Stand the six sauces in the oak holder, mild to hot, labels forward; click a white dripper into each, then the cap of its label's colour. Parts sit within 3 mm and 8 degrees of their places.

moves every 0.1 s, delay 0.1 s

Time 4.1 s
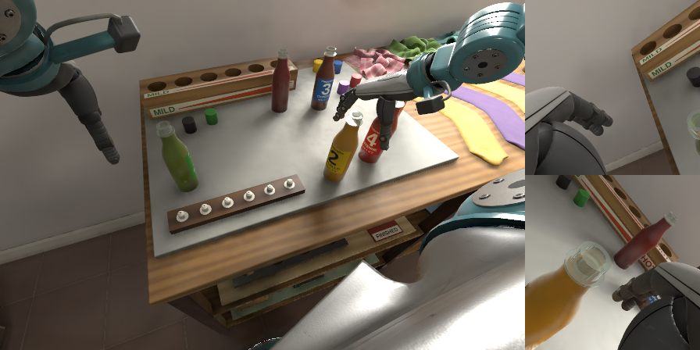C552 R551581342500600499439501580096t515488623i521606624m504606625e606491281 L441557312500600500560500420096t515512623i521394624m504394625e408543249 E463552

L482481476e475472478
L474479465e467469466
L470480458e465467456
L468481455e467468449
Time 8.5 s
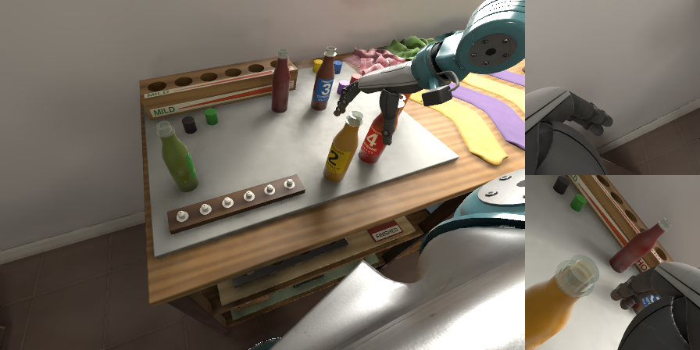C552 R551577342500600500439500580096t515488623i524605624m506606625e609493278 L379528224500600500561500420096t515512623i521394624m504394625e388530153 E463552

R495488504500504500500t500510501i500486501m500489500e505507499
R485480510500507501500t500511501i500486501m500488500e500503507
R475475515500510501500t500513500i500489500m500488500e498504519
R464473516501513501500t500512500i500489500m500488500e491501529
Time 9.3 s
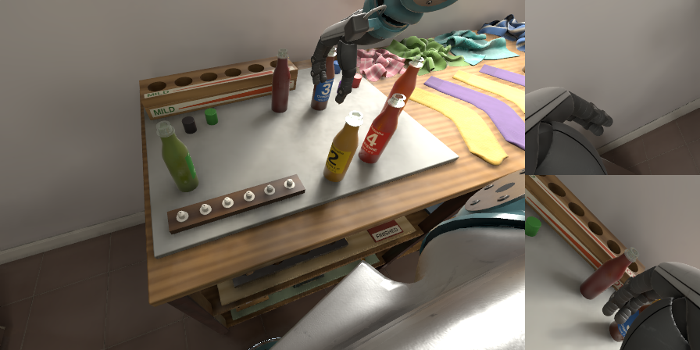C552 R529560351500600501466499594053t515512624i524579626m506581625e602492293 L379527224500600500561500420096t515512623i521394624m504394625e388530153 E463552

R448480505502516502500t500503500m500496500e451484531
R446483503502516501500t500502500i500497500e449489530
R446486501502515501500t501515498i499491499m500492498e446492528
R448492499501513501500t500502500i500498500m500499500e448498525
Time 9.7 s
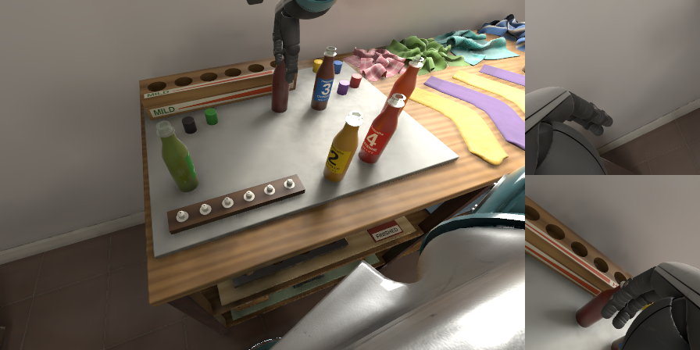C552 R511553354500600504486496599045t515516624i524576626m506576625e581484305 L379527224500600500561500420096t515512623i521394624m504394625e388530153 E463552

R454496498501511501500t500499500i500502500e453503522
R468503497500508501500e466506517
R481506498500505501500e479505510
R492504499e491503505
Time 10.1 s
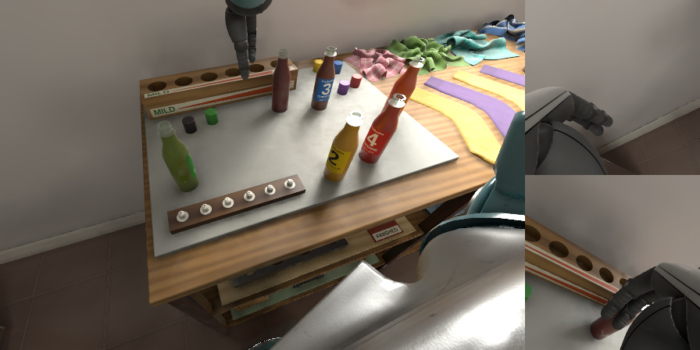C552 R491552353500600505504495600041t515519624i524576626m506575625e561485314 L379528224500600500561500420096t515512623i521394624m504394625e389530153 E463552

hold
R500500500
hold
hold
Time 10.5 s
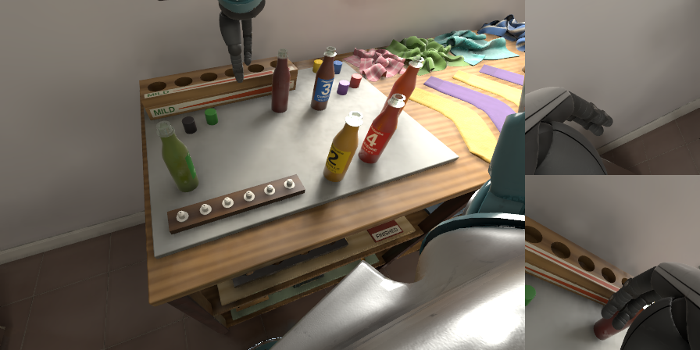C552 R490553353500600505505495600042t515518624i524576626m506575625e559485316 L379528224500600500561500420096t515512623i521394624m504394625e388530153 E463552

B498498496
B491493483
B482485465
B473479450
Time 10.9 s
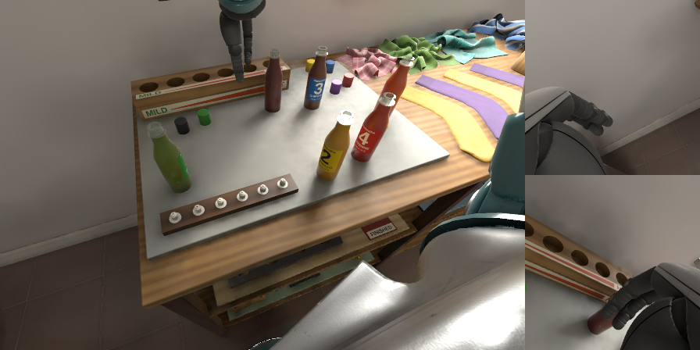C552 R490553353500600505505495600042t515518624i524576626m506575625e557485316 L379528224500600500560500420096t515512623i521394624m504394625e389530152 E463552

B467475440
B466474437
B468475440
B473479449
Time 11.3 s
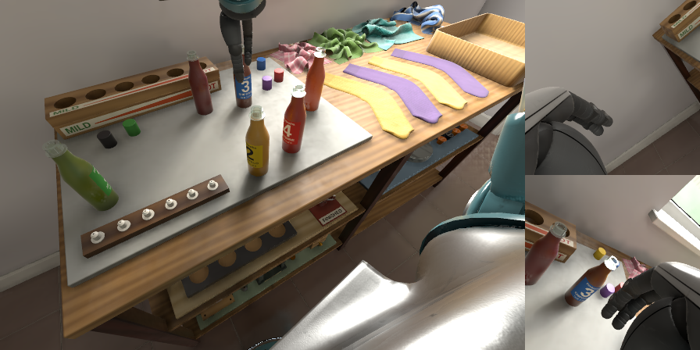C552 R490553353500600505505495600042t515518624i524576626m506575625e559485316 L379527224500600500560500420096t515512623i521394624m504394625e388530153 E463552

B480485463
B490492481
hold
hold
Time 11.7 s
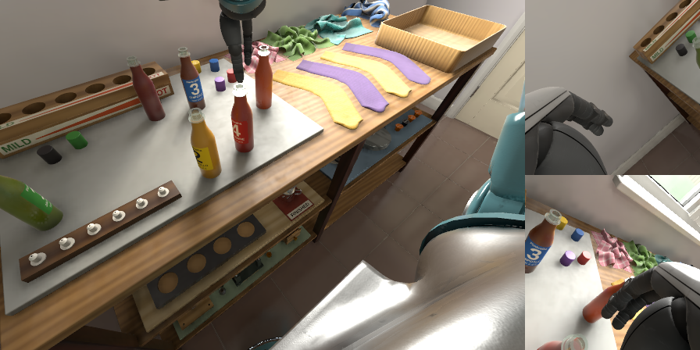C552 R490553353499600505505495600042t515518624i524576626m506575625e558486316 L378527224500600500561500420096t515512623i521394624m504394625e388530153 E463552

hold
hold
hold
hold
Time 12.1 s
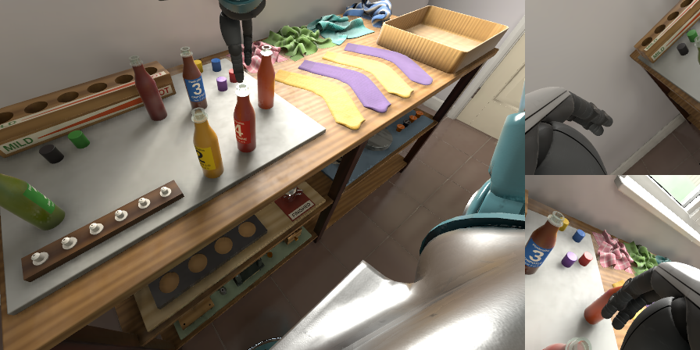C552 R490553353500600505505495600042t515518624i524576626m506575625e559485316 L379528224500600500561500420096t515512623i521394624m504394625e388530153 E463552

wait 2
E503498
E521486
E551467
E583446
E604433
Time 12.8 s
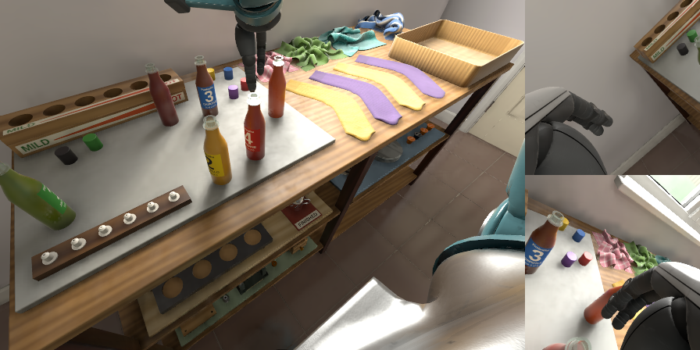C549 R500554352500600505513495599042t515518624i524576626m506575625e566487310 L379529233500600500554500416096t515512623i521394624m504394625e383531162 E467549

E608431
E591441
E559462
hold
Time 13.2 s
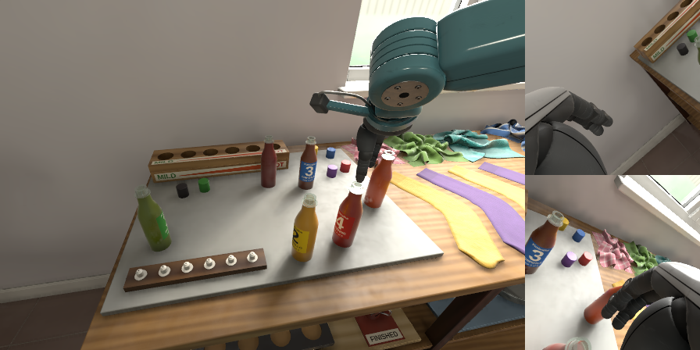C533 R553560338502600504554495584042t515518624i524576626m506575625e594493272 L392535282500600500513500401096t515512623i521394624m504394625e366538215 E493532

hold
hold
hold
hold
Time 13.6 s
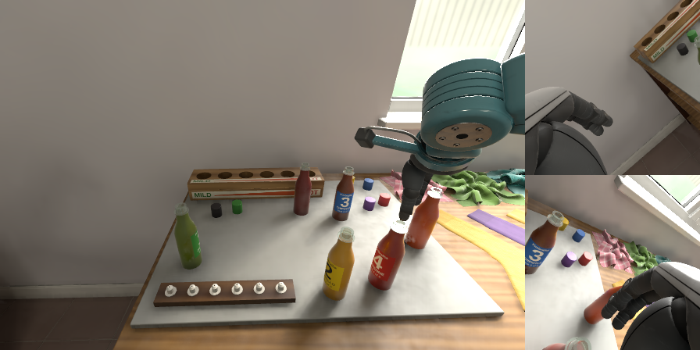C529 R564562332503600504562495578042t515518624i524576626m506575625e599495262 L399537292500600500503500400096t515512623i521394624m504394625e365539229 E499528

hold
R500501500
R500503500e503505503
R499506500e505508506
R499508500e505508506
R500505499e502505504
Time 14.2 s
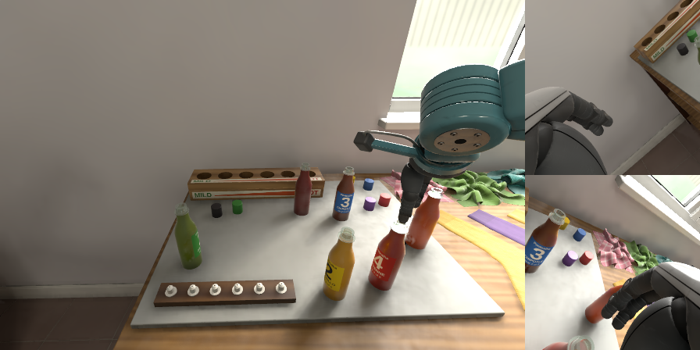C529 R564564332503600504562495578042t515518624i524576626m506575625e600496263 L399537292500600500503500400096t515512623i521394624m504394625e365539229 E499528

Re501502501
R500500500
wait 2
R500506502500500499500e501504504
R500513503e502510509
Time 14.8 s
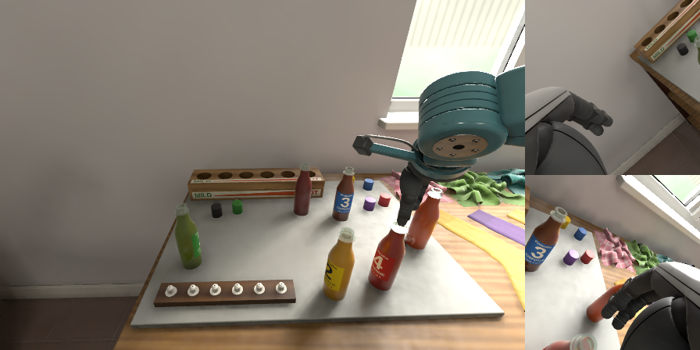C529 R564565332503600504562495578042t515518624i524576626m506575625e600498264 L399537292500600500503500400096t515512623i521394624m504394625e365539229 E499528

R501522503e507518513
R500528502e510525516
R500527501e510525515
R500522500e508521511
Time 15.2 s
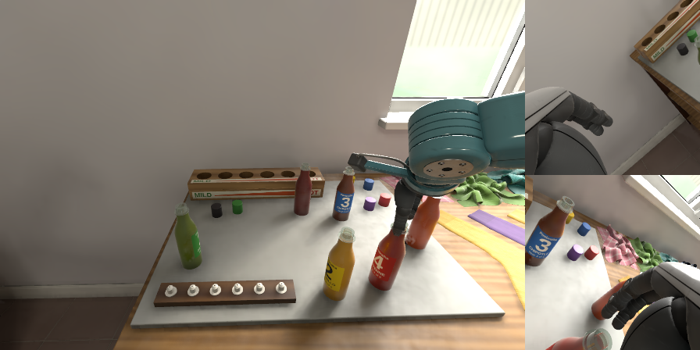C529 R564572333504600504562495578042t515518624i524576626m506575625e603504269 L399537292500600500503500400096t515512623i521394624m504394625e365539229 E499528

R500512500e505511505
Re502505502
R500500500
Rt500503500i500497500m500497500
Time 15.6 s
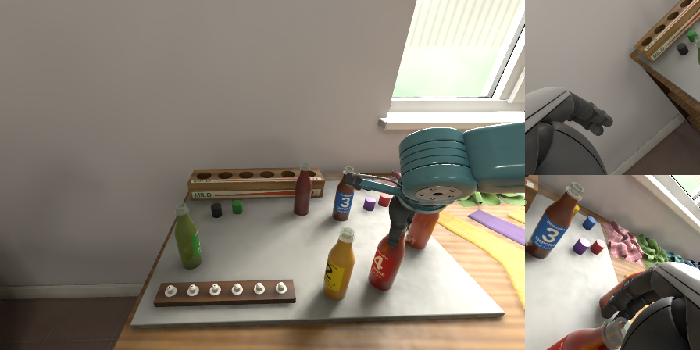C529 R564578333504600504562495578042t515518624i524576626m506575625e605510272 L399537292500600500503500400096t515512623i521394624m504394625e365539229 E499528

Rt500505500i500495500m500495500
Ri500495500
Rt500504500i500495500m500495500
Rt500504500i500495500m500495500
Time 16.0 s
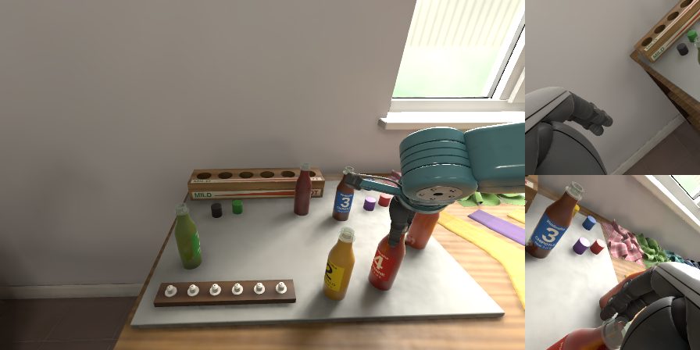C529 R564578333504600504562495578036t515521624i524573626m506572625e605510272 L399537292500600500503500400096t515512623i521394624m504394625e365539229 E499528

Ri500495500m500495500
Rt500504500i500494500m500495500
Rt500504500i500494500m500495500
Rt500504500i500494500m500495500
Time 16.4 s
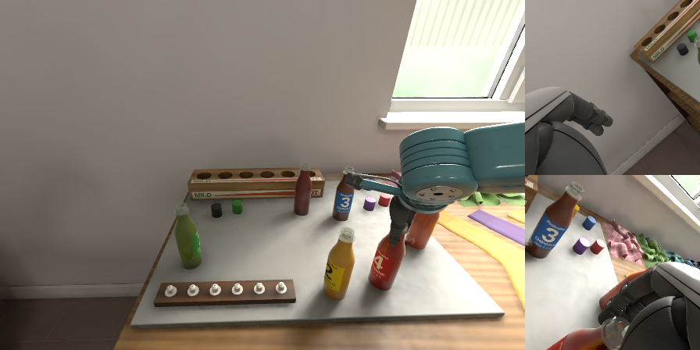C529 R564578333504600504562495578025t516526624i524566626m506565625e605510272 L399537292500600500503500400096t515512623i521394624m504394625e365539229 E499528

Rt500499500i500494500m501500500
Rt500503499i500498499m500498499
Rt500510497i499496498m500496497
Rt501517496i499495498m500493497
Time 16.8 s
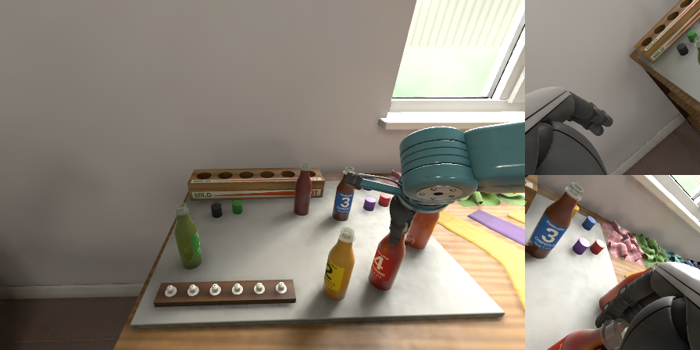C529 R564578333504600504562495578022t515526625i524561626m506564626e605510272 L399537292500600500503500400096t515512623i521394624m504394625e365539229 E499528

Rt501513497i499495498m500495498
hold
Ri499494498m499494498
hold
hold
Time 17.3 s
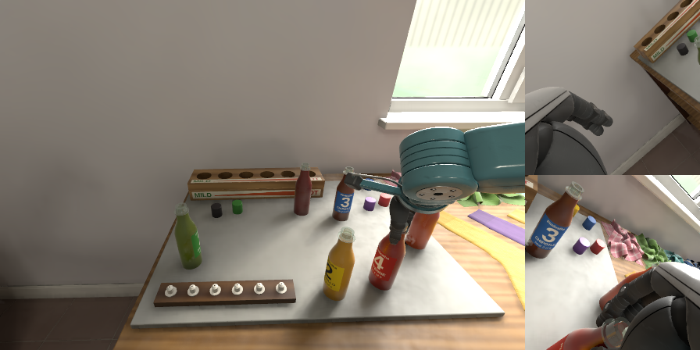C529 R564578333504600504562495578019t515529624i524562625m506563625e605510272 L399537292500600500503500400096t515512623i521394624m504394625e365539229 E499528

R500495500
R500489500
R500477500501501500500t502512496m500493497
R500468500t501513496
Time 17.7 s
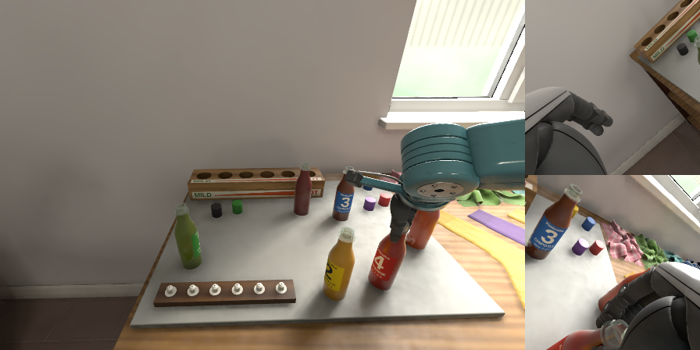C529 R564577333504600504562495578018t516529624i524561625m506563625e605509271 L399537292500600500503500400096t515512623i521394624m504394625e365539229 E499528

R500463500t501514496i499495498m500491496
R500464500
R500472499m500490496
R499482499
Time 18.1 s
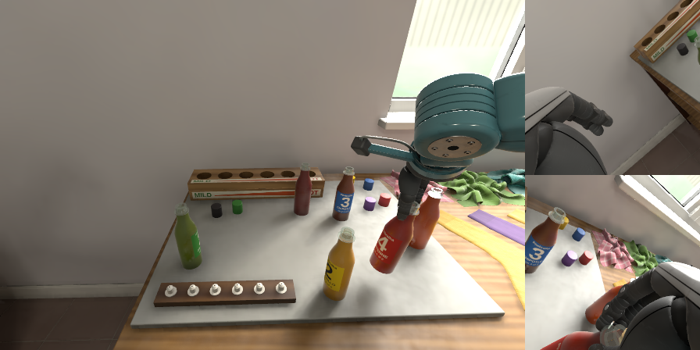C529 R564563333504600505563494578015t517531624i523559624m506563625e604504267 L399537292500600500503500400096t515512623i521394624m504394625e365539229 E499528

R500492500t499513496i499497499
hold
R500499500
hold
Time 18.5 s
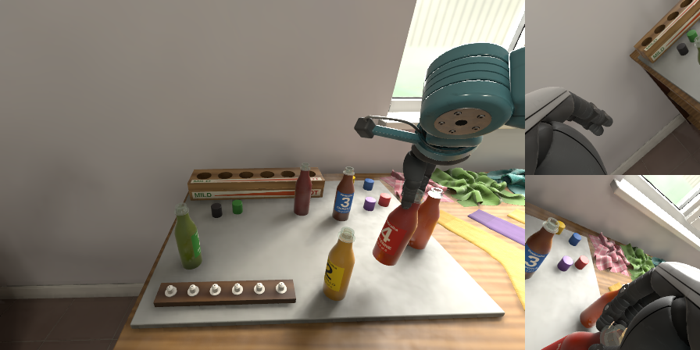C529 R564558333504600505563494578015t517531624i523559624m506563625e604503266 L399537292500600500503500400096t515512623i521394624m504394625e365539229 E499528

hold
B501498504
B504493514
B509486527
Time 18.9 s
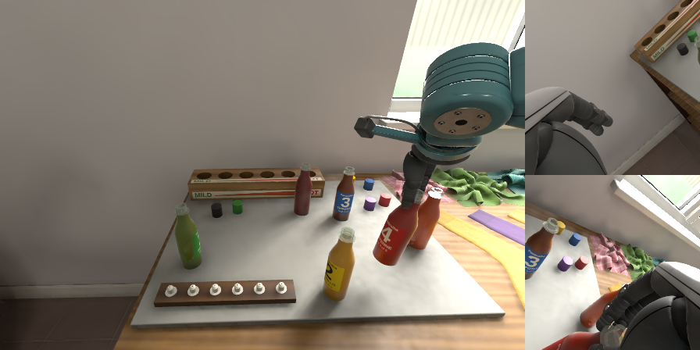C529 R564558333504600505563494578015t517531624i523559624m506563625e604503266 L399537292500600500503500400096t515512623i521394624m504394625e365539229 E499528

B514478541
B518472554
B521467563
B523464569
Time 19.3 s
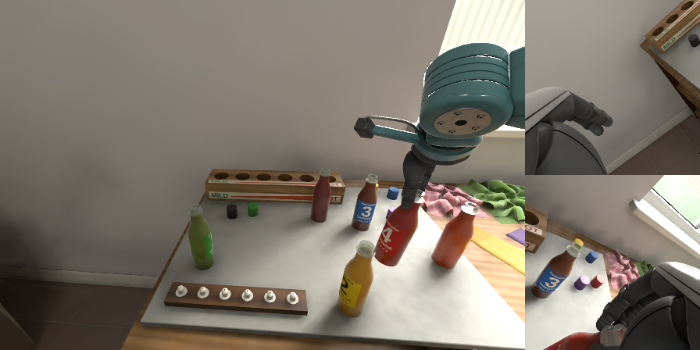C529 R564558333504600505563494578015t516531624i523559624m506563625e604503269 L399537292500600500503500400096t515512623i521394624m504394625e366539227 E499528

B524463572
B524464571
Rt498513496i500497500 B523465568
B520468562
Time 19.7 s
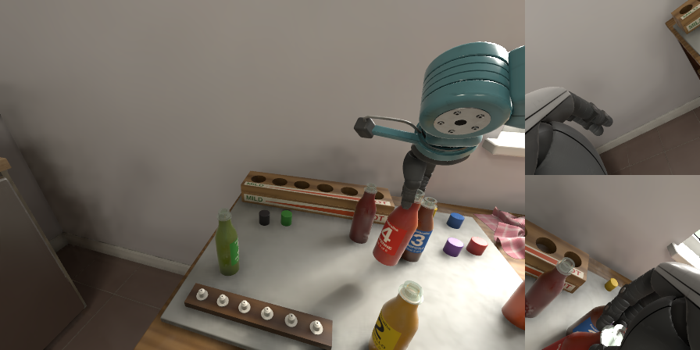C529 R564558333504600504563494578015t516531624i523559624m506563625e604503266 L399537292500600500503500400096t515512623i521394624m504394625e365539229 E499528

B517473553
B513479541
B509486528
B504493514
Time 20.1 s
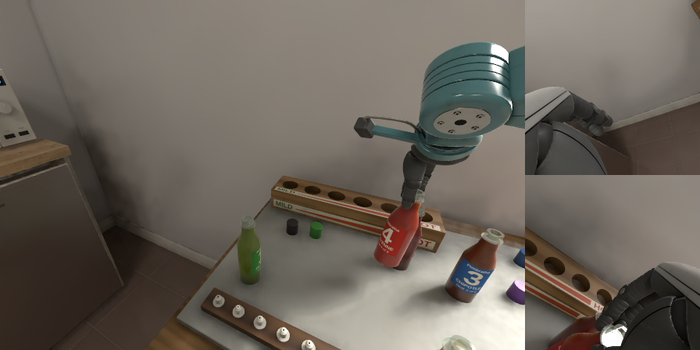C529 R564558333504600504563494578015t516531624i524558625m506564625e604503268 L399537292500600500503500400096t515512623i521394624m504394625e366539228 E499528

hold
hold
hold
hold
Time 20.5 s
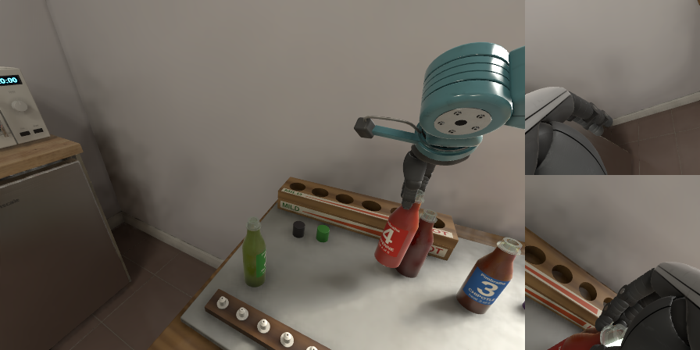C529 R564558333504600505563494578015t516531623i524558625m506564626e604503266 L399537292500600500503500400096t515512623i521394624m504394625e365539229 E499528

hold
Ri499498499m500489495
hold
hold
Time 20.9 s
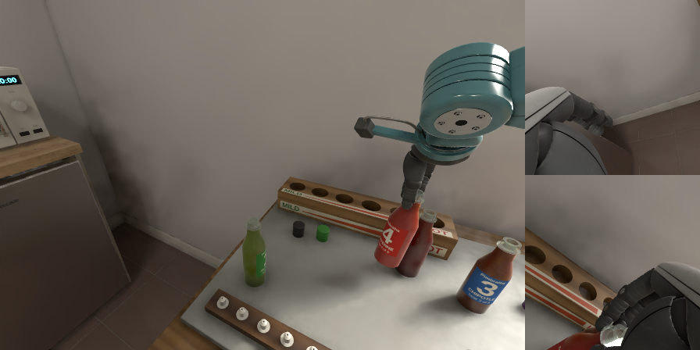C529 R564558333504600505563494578015t516531623i524558625m506564625e604503266 L399537292500600500503500400096t515512623i521394624m504394625e365539229 E499528

E496501
E477507
E446516
E414526
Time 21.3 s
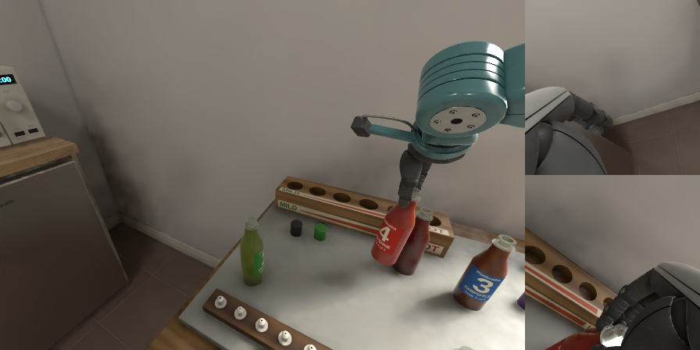C529 R561558334504600505561494579015t516531624i523559625m506564625e603503269 L397537290500600500505500400096t515512623i521394624m504394625e365539226 E497529

E396531
E396531
E417525
hold
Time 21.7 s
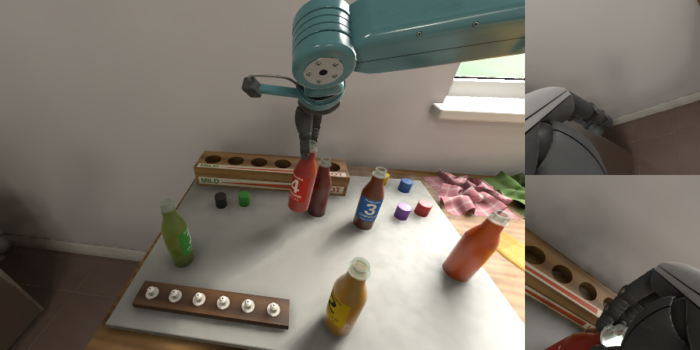C536 R514555350501600506525494597015t516531624i523559625m506564625e578500306 L380534245500600500544500410096t515512623i521394624m504394625e376536174 E474536

hold
hold
hold
hold
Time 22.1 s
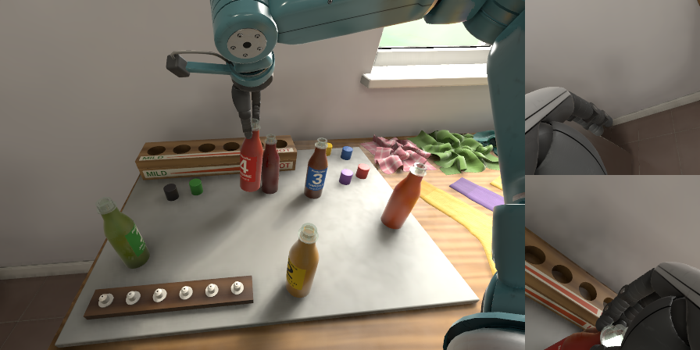C539 R493554351500600506509494599015t516531624i523559625m506564625e564498318 L379532225500600500558500419096t515512623i521394624m504394625e386535154 E465539

hold
hold
R499493503500497500500
R497488509500493500500
R491486523500487500500
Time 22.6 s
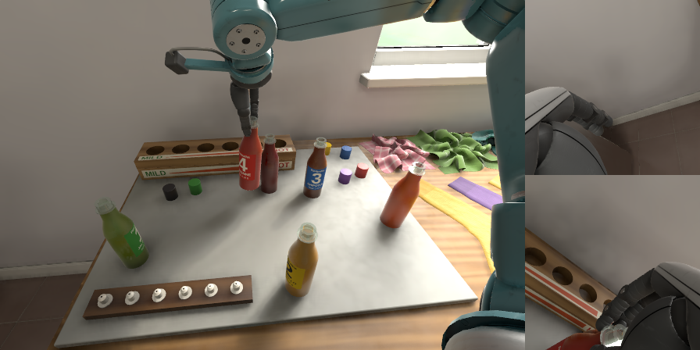C539 R492553352500600506505494600015t516531624i523559625m506564625e564498318 L379532225500600500558500419096t515512623i521394624m504394625e387535154 E464539

R485487537500481500500
R482492548500475500500
R480495552500472500500
R480499554500471501500
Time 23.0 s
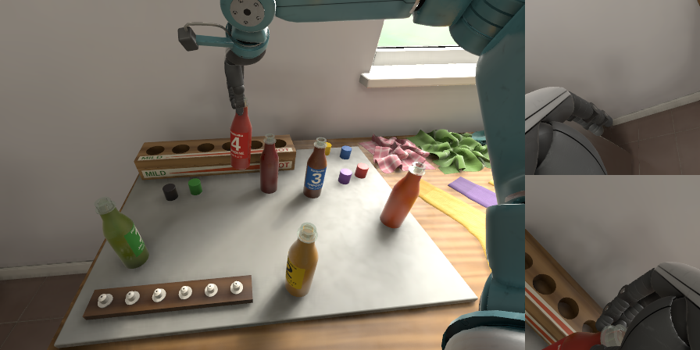C539 R486549368499600505476495597015t516531624i523559625m506564625e564502320 L379532225500600500558500419096t515512623i521394624m504394625e387535154 E464539

R480501554501471501500
R481506552501473501500
R482509546501476501500
R488512531501483501500t498513496i500499499m500488494
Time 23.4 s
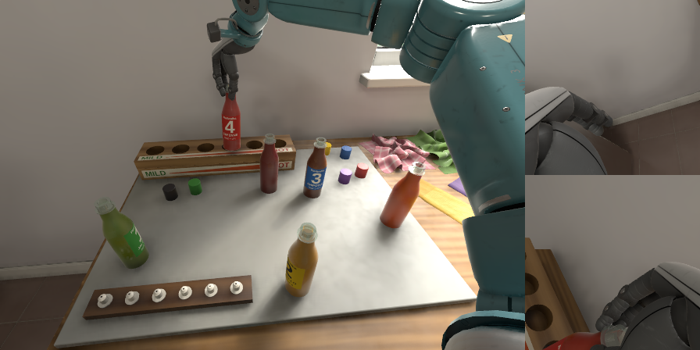C539 R479549387498600504444496583015t515531624i523559625m506564625e555511327 L379532225500600500558500419096t515512623i521394624m504394625e386535154 E464539

R493512515501490501500
R498507505501495500500
hold
hold
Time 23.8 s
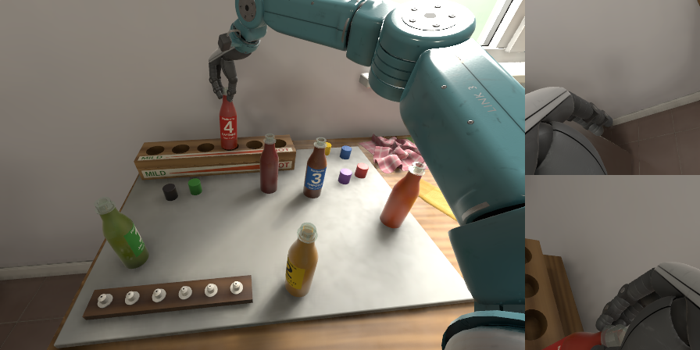C539 R476554396497600504430495571016t515531623i523559624m507564625e547517329 L379532225500600500558500419096t515512623i521394624m504394625e386535154 E464539

hold
hold
R499499499
R498500499501501499500
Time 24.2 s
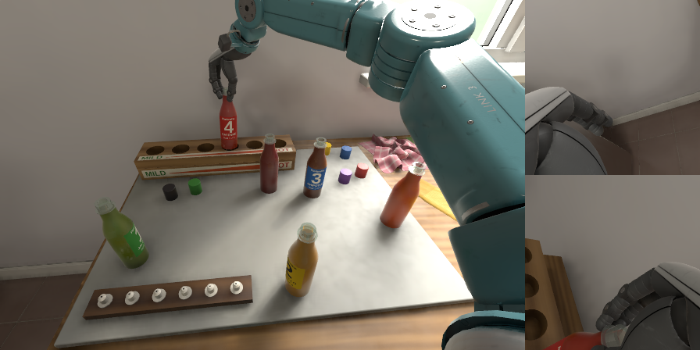C539 R475554396497600504430495571016t515531623i523559624m507564625e548517329 L379532225500600500558500419096t515512623i521394624m504394625e386535154 E464539

R498500498502502499500t500513496i500499500
R498500498502502499500
R499502499
R499504499
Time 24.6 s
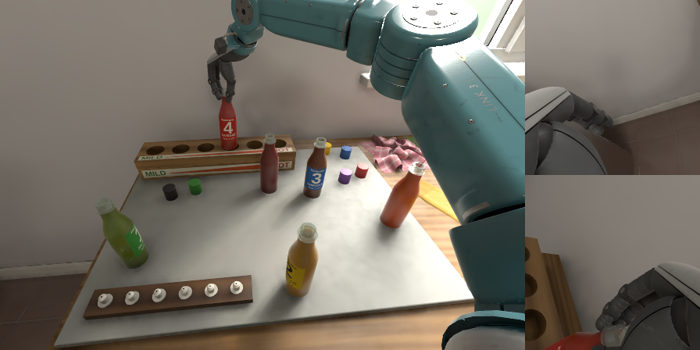C539 R475555396498600506432494573016t515531623i524559624m507564625e548517329 L379532225500600500558500419096t515512623i521394624m504394625e386535154 E464539

R500505500
R501505500
hold
hold
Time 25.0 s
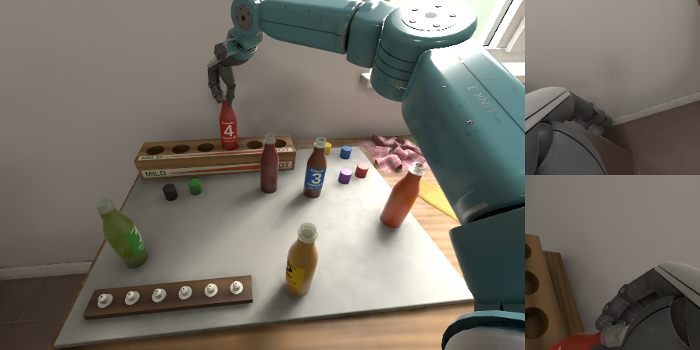C539 R475557396498600506432494573016t515531623i524559624m507564625e548517329 L379532225500600500558500419096t515512623i521394624m504394625e386535154 E464539

hold
R499505499t501513496m498487494
R499510498
R499511498
R500508499t500510497i500499500m500490496
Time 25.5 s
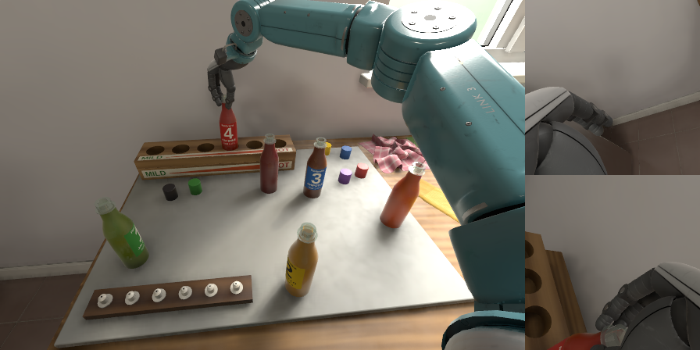C539 R474560395498600506432494573016t516531623i524559624m505564625e549518330 L379532225500600500558500419096t515512623i521394624m504394625e386535154 E464539

Rt499503499i500499500m501497499
Rt499499500i500501500m501501500
R500501500t499499500m500502500
Rt499498500i500503500m500502500
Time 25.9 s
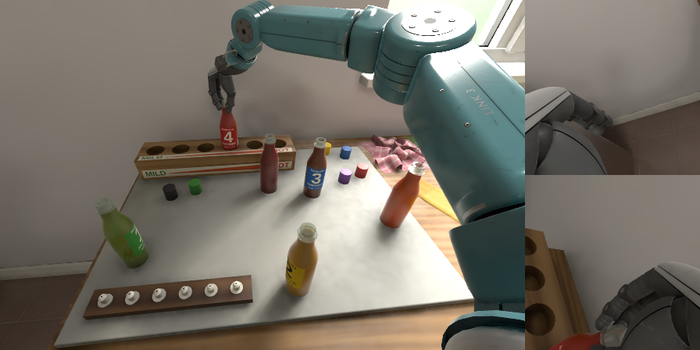C539 R474561395498600507432494573017t516530624i524559625m506564625e549519330 L379532225500600500558500419096t515512623i521394624m504394625e386535154 E464539

Rt499498500i500503500m500502500
Rt499494500i500508500m500506500
Rt499492500i500509500
Ri500508501m501505500
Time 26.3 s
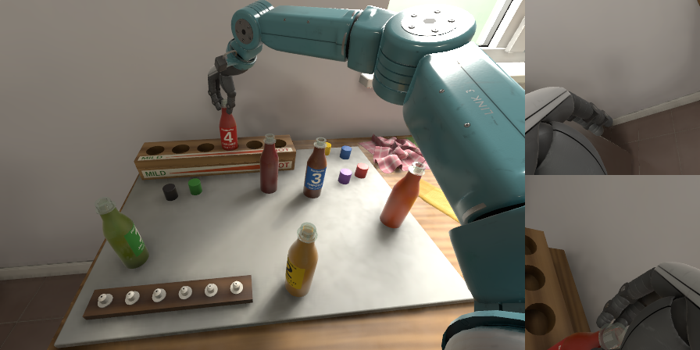C539 R474562395498600506432494573024t515527624i524563624m506568625e549519330 L379532225500600500558500419096t515512623i521394624m504394625e386535154 E464539

Rt500497501i500505501
R500499500t500498501i500504501m501502500
R500493500t501497500i500505500m500504500
R500485500
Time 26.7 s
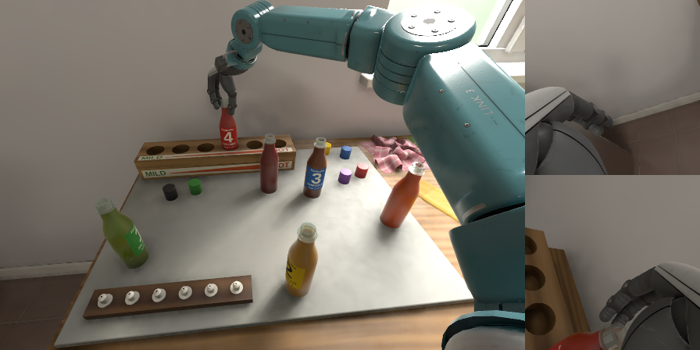C539 R474562395498600506432494573037t515520624i524571625m507573625e549519330 L379532225500600500558500419096t515512623i521394624m504394625e386535154 E464539

R500476500t500498500
R502471498500499500500
R512475493500496500500
R524484487500493500500e530497499
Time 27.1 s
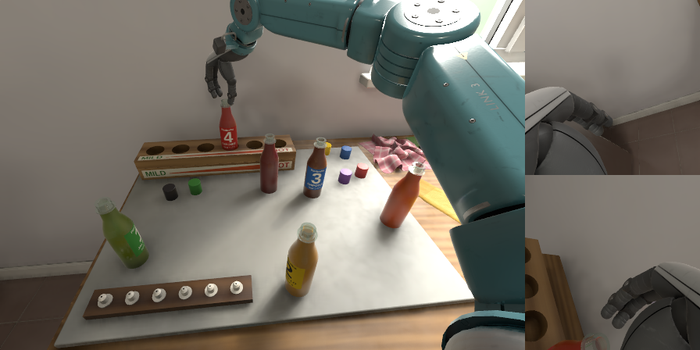C539 R475553395498600506431494573043t515518624i524575625m506576625e548516329 L379532225500600500558500419096t515512623i521394624m504394625e387535154 E464539

R538492481500491500500e548502498
R546496476500490500500e559506493
R550499472499488500500e559509490
R551501471499487500500e556516488
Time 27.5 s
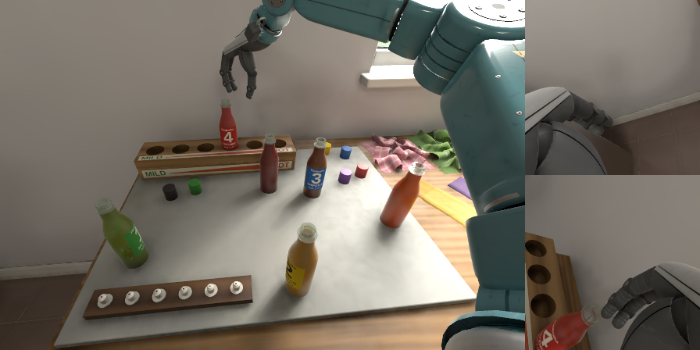C539 R489548387497600507423493564043t515518624i524576625m506576625e566516327 L379532225500600500558500419096t515512623i521394624m504394625e386535154 E464539

R551503472499487500500
R551503472499487500500
R551504472498486500500
R551504472498486500500
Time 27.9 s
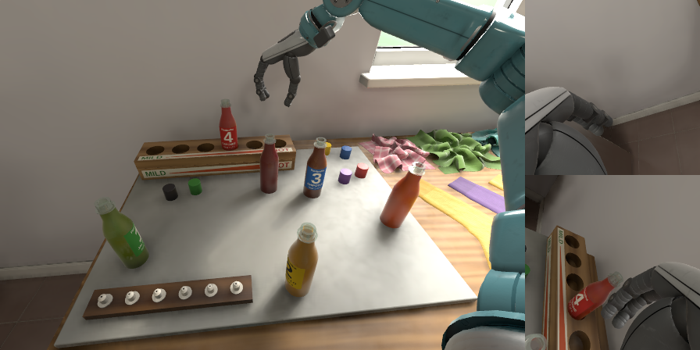C539 R510549376495600506413493549043t515518624i524576625m506576625e588523321 L379532225500600500558500419096t515512623i521394624m504394625e386535154 E464539

R551505472498486499500
R551505472499486499500
R551505472499486500500
R551505472498486500500
